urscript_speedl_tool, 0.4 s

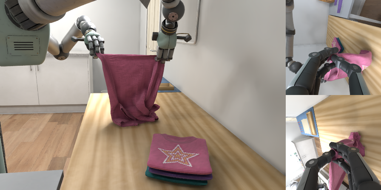R 84 95 961, -8 76 64, 10 65 -75, 0, tips 0 -3 142, 23 -1 143, 0 14 148, -23 1 143. L -199 85 981, 34 42 -84, -15 91 40, 0, tips 0 3 142, 23 4 143, 0 -14 149, -23 4 143. Base. Camera 398, 1 27 96, 100 -3 0

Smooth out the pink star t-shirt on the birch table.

speedl(in_tool([0.019, -0.017, -0.121, 0.27, 0.00, 0.01]), a=5) # right
rq_move(255) # right
set_thumb([0.000, 0.000, 0.000]) # right
set_index([0.000, 0.000, 0.000]) # right
set_middle([0.000, 0.000, 0.000]) # right
set_ring([0.000, 0.000, 0.000]) # right
speedl(in_tool([0.000, -0.112, 0.013, 0.11, -0.01, -0.02]), a=5) # left
rq_move(255) # left
set_thumb([0.000, 0.000, 0.000]) # left
set_index([0.000, 0.000, 0.000]) # left
set_middle([0.000, 0.000, 0.000]) # left
set_ring([0.000, 0.000, 0.000]) # left
set_base([0.000, 0.000, 0.000])
